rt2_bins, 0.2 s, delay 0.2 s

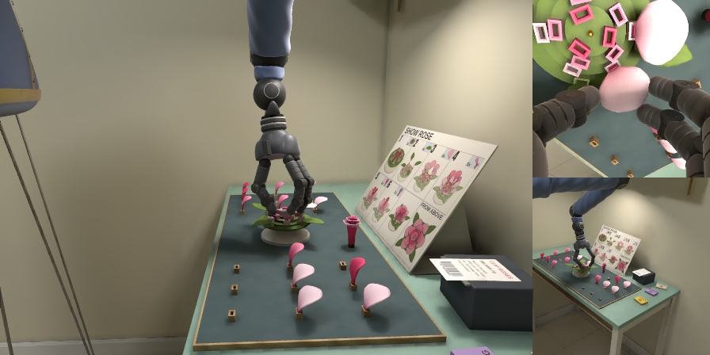R 707 -166 911, 3 -26 -97, 65 -73 21, 41, tips 0 -32 176, 15 35 178, -15 27 176. Base. Camera 436 -926 1174, 28 93 -23, 96 -29 -2

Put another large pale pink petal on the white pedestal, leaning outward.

0 128 128 128 128 128 128 212 128 128 128 128 129 128 128 128 128 128 128 128
